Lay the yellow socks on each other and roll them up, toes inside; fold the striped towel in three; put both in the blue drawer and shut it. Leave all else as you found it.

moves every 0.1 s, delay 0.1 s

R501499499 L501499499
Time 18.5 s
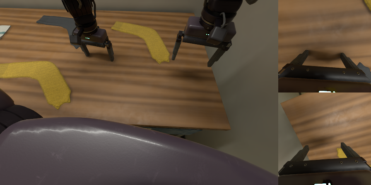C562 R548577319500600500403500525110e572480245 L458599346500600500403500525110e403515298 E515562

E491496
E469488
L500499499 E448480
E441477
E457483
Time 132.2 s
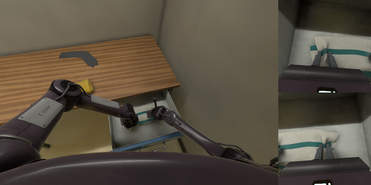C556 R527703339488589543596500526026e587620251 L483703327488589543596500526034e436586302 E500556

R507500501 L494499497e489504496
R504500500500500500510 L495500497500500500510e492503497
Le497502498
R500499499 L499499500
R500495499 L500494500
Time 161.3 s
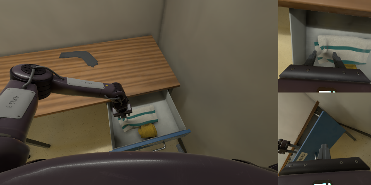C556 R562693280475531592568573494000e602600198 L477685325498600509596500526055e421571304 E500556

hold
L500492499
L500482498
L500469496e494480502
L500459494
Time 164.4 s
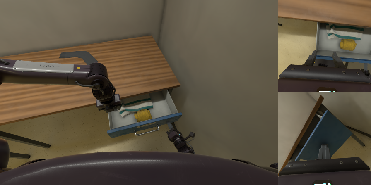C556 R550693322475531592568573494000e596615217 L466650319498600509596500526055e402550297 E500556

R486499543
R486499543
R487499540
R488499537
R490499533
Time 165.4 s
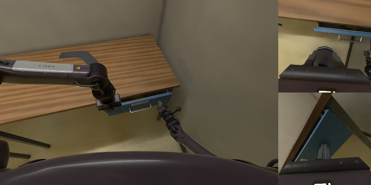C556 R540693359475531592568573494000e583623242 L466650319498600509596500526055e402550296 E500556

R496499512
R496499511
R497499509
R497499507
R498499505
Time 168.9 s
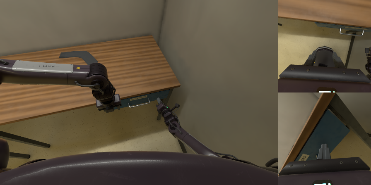C556 R540691357475531592568573494000e587622238 L466650318498600509596500526055e403550296 E500556

R511480462500500500540
R508482471501500500540
R506487481501500500540
R503493491501500500540
R501497497500500500530
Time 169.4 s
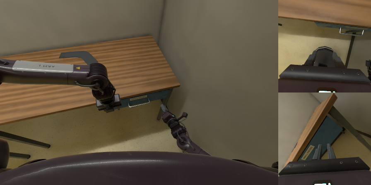C556 R545684342475531592568573494025e596617227 L466650319498600509596500526055e402550297 E500556

hold
hold
hold
hold
hold
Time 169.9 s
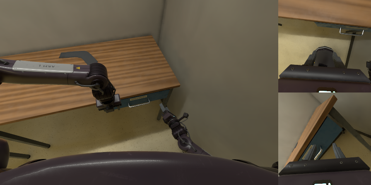C556 R545683341475531592568573494055e596617227 L466650319498600509596500526055e403550296 E500556

hold
hold
hold
hold
hold
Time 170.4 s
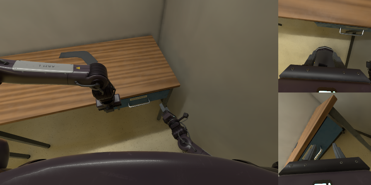C556 R545683341475531592568573494055e596617227 L466650319498600509596500526055e403550296 E500556

done
